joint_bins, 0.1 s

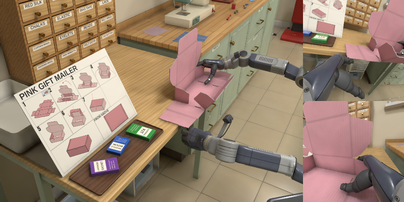R joints 23 41 -31 54 83 -40 -24, 698 -112 823, 25 73 -64, 92 2 38, 76, tips 30 6 125, 21 98 125, 4 97 126, -12 92 122, -27 93 108. L joints 73 19 -56 84 72 -58 -6, 529 230 772, 21 -77 -60, -98 -18 -11, 96, tips 15 10 124, 21 -100 126, 4 -104 125, -13 -105 121, -28 -103 103. Torso joints 497. Base. Camera 171 1157 1554, 45 -71 -54, -84 -54 0

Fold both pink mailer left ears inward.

128 128 128 128 128 128 128 227 128 128 128 128 128 128 128 128 128 128 128 128 128 128 128 128 128 128 127 128 128 128 255 128 128 128 128 128 128 128 128 128 128 128 128 128 128 128 128 128 128 128
